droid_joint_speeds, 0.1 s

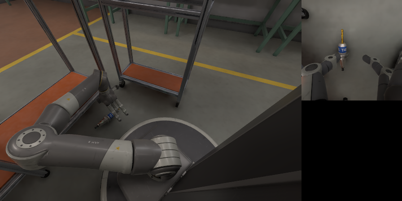R joints -57 72 -83 113 -77 -92 -35, 556 2 166, 0 0 -100, -99 -16 0, 61, tips 0 -43 176, 30 124 157, 0 41 178, -30 122 159. Torso joints 23. Base. Head -40 52. Camera -2 108 885, 47 -40 -79, -64 -77 0

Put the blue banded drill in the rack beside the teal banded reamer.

[0.29, -0.13, 0.25, -0.11, 0.15, -0.09, -0.10, 0.59, 0.000, 0.000, 0.000, 0.000, 0.000, 0.000, 0.000, 0.000, 0.000, 0.000, 0.000, 0.000, 0.000, 0.000, 0.000, 0.00, 0.00, 0.00]
